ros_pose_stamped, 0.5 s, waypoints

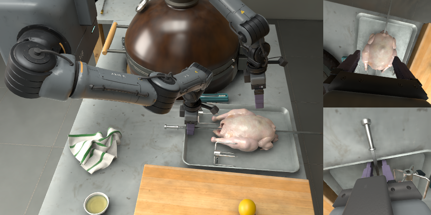R 394 114 27, -2 0 -100, 1 100 0, 30. L 637 140 202, 18 0 -98, 0 -100 0, 94. Base. Camera 425 -831 1102, -11 70 -71, 99 11 -4
right_pose: {position: {x: 0.3943, y: 0.1137, z: 0.0267}, orientation: {x: -0.005, y: -1.000, z: 0.001, w: 0.008}}
right_gripper: {position: 0.0296}
left_pose: {position: {x: 0.6368, y: 0.1405, z: 0.2019}, orientation: {x: 0.996, y: -0.001, z: 0.091, w: 0.002}}
left_gripper: {position: 0.0938}
base: {forward: 0.0000, left: 0.0000, turn_left: 0.000}

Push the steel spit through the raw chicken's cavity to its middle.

right_pose: {position: {x: 0.3856, y: 0.1142, z: 0.0391}, orientation: {x: -0.007, y: -1.000, z: 0.000, w: 0.015}}
left_pose: {position: {x: 0.6353, y: 0.1405, z: 0.2011}, orientation: {x: 0.996, y: -0.001, z: 0.091, w: 0.002}}
left_gripper: {position: 0.0940}
base: {forward: -0.0002, left: 0.0000, turn_left: 0.000}
